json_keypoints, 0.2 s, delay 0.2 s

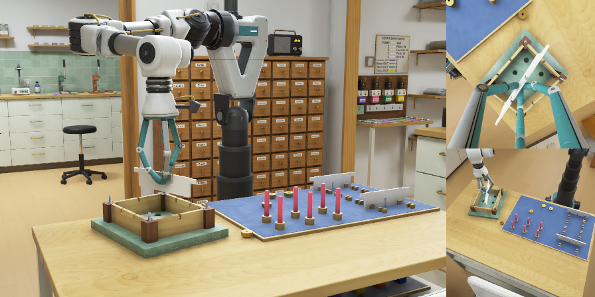R 454 -568 889, 1 1 -100, 26 -97 -1, 1, tips 0 -10 199, 4 2 199, -5 2 199. Base. Camera 1464 -1134 1145, -80 58 -16, 59 81 0
{"arm": {"points": [452.9, -569.1, 1008.7, 450.9, -557.8, 888.8, 456.2, -577.7, 888.6], "thumb": [0.0, -9.8, 198.9], "index": [4.0, 2.3, 199.0], "middle": [-5.3, 2.1, 198.7]}, "base": [0.0, 0.0, 0.000]}

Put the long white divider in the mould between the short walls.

{"arm": {"points": [450.2, -583.3, 985.3, 448.4, -573.1, 865.3, 453.5, -592.4, 865.2], "thumb": [0.0, 1.6, 195.5], "index": [-5.1, -7.6, 193.9], "middle": [3.7, -6.7, 193.8]}, "base": [0.0, 0.1, 0.000]}
